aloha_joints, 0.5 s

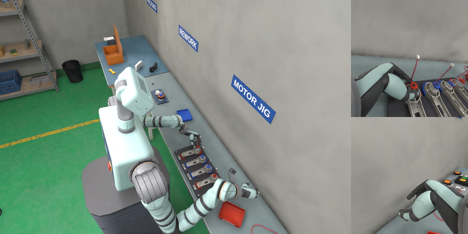R joints 10 13 14 130 32 -91 101, 493 -326 161, 67 41 -62, 51 -86 -1, 18, tips 13 18 104, 13 61 105, 6 37 62. L joints 13 29 -25 114 65 -57 73, 421 54 51, -12 -86 -50, -98 2 20, 8, tips 13 -24 104, 13 -52 106, 5 -38 55. Torso joints 252. Base. Camera -23 -620 1080, 29 65 -70, 91 -41 0
[0.222, 0.511, -0.432, 1.990, 1.138, -0.995, 1.269, 0.10, 0.013, -0.024, 0.104, 0.013, -0.052, 0.106, 0.005, -0.038, 0.055, 0.178, 0.221, 0.242, 2.277, 0.554, -1.582, 1.764, 0.23, 0.013, 0.018, 0.104, 0.013, 0.061, 0.105, 0.006, 0.037, 0.062, 0.252, 0.000, 0.000, 0.000]

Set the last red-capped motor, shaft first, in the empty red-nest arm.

[0.214, 0.500, -0.485, 2.078, 0.873, -1.027, 1.208, 0.00, 0.014, -0.031, 0.103, 0.014, -0.046, 0.104, 0.005, -0.038, 0.055, 0.179, 0.221, 0.242, 2.276, 0.554, -1.582, 1.764, 0.23, 0.013, 0.017, 0.104, 0.013, 0.060, 0.105, 0.006, 0.037, 0.061, 0.252, 0.000, 0.000, 0.000]
